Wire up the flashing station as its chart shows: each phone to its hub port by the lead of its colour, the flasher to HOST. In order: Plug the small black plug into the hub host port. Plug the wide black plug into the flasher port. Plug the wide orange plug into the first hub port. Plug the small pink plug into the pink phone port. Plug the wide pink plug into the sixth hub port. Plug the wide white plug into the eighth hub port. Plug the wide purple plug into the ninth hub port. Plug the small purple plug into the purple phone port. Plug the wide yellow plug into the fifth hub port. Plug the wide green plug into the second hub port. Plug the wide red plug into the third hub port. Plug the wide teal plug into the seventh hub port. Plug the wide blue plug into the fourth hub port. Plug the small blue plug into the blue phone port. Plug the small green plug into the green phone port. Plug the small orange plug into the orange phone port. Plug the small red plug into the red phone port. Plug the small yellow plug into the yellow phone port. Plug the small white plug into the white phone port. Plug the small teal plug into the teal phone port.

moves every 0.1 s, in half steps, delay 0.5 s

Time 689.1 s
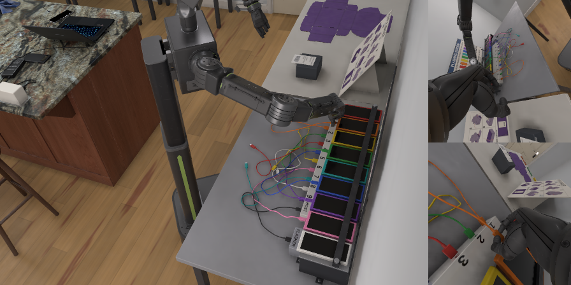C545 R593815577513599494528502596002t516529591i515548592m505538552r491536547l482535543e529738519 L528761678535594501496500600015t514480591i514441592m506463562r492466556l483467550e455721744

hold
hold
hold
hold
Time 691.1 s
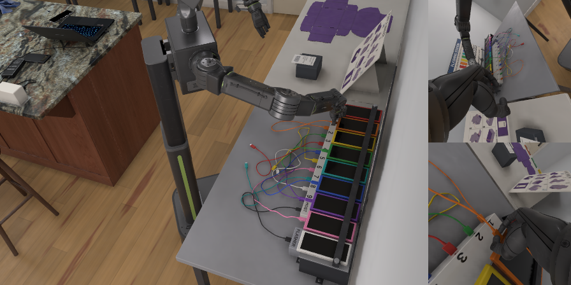C545 R594814577509598485531511594002t517528591i515548592m505538552r491536547l482535543e532734522 L528761678535594501496500600015t514480591i514441592m506463562r492466556l483467550e455722744

hold
R508496496496500502500
hold
hold
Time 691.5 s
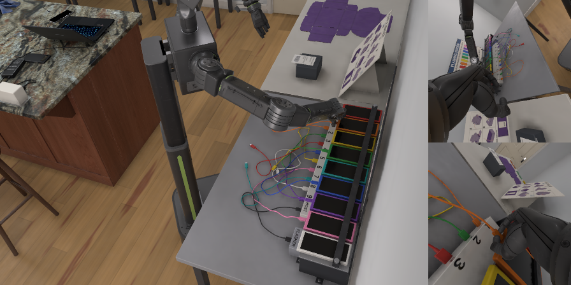C545 R594814577515599501531495595002t517528591i515548592m505538552r491536547l482535543e528739517 L528760678535594501496500600015t514480591i514441592m506463562r492466556l483467550e455722744

hold
R505498497t498519487i504481485
R502498497t498507496i501492496
R500498497t500499500i500501500
